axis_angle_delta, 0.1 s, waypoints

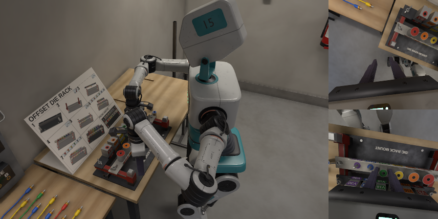R 403 46 90, 0 0 -100, 34 94 0, 37. L 336 335 192, 0 0 -100, 18 -98 0, 47. Base. Camera 198 962 1004, 5 -77 -63, -100 -5 -1

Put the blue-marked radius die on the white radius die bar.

right position: 0.0 0.0 1.0; rotation: 0.37 0.03 -0.93 0.7
left position: 0.0 0.0 0.0; rotation: 0.78 0.57 -0.26 0.2
base: 0.0 0.0 0.0
